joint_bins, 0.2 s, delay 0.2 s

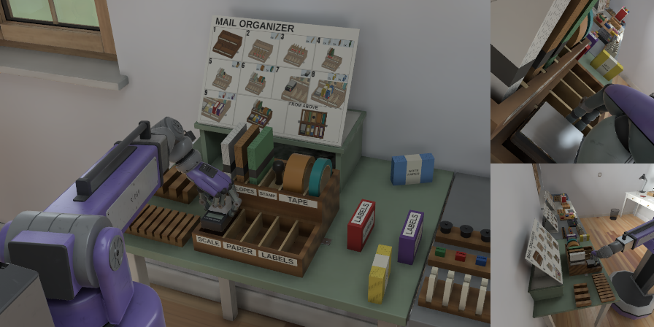R joints -13 79 53 -37 -87 104, 584 12 875, 0 0 -100, 7 -100 0, 53, tips 15 12 122, 24 80 123, 6 79 123, -8 28 65, -17 31 57. Torso joints 676. Base. Camera -531 -626 1822, 75 38 -54, 41 -91 -7

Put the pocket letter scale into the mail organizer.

128 124 130 128 131 130 103 128 128 128 128 128 128 128 128 128 128 128 128 128 128 128 128 128 128 128
